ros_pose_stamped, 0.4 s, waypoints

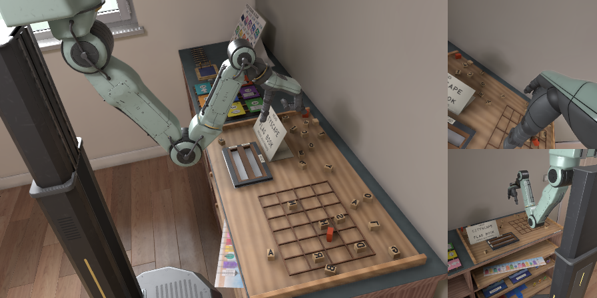R 595 -6 1152, 0 0 -100, 100 0 0, 81, tips 20 -13 147, 20 121 150, 8 53 89, -13 48 80. Base. Camera 281 -1024 1802, 9 81 -58, 98 -19 -12
pose: {position: {x: 0.5950, y: -0.0061, z: 1.1519}, orientation: {x: -0.707, y: -0.707, z: 0.000, w: 0.000}}
gripper: {position: 0.0807}
thumb: {thumb_x: 0.0195, thumb_y: -0.0130, thumb_z: 0.1475}
index: {index_x: 0.0199, index_y: 0.1207, index_z: 0.1498}
middle: {middle_x: 0.0077, middle_y: 0.0529, middle_z: 0.0894}
ring: {ring_x: -0.0132, ring_y: 0.0485, ring_z: 0.0803}
base: {forward: 0.0000, left: 0.0000, turn_left: 0.000}

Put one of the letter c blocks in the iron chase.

pose: {position: {x: 0.6269, y: 0.0440, z: 1.1194}, orientation: {x: -0.702, y: -0.712, z: 0.000, w: 0.001}}
gripper: {position: 0.0667}
thumb: {thumb_x: 0.0196, thumb_y: -0.0015, thumb_z: 0.1488}
index: {index_x: 0.0194, index_y: 0.1103, index_z: 0.1501}
middle: {middle_x: 0.0077, middle_y: 0.0529, middle_z: 0.0893}
ring: {ring_x: -0.0131, ring_y: 0.0486, ring_z: 0.0805}
base: {forward: 0.0000, left: 0.0000, turn_left: 0.001}
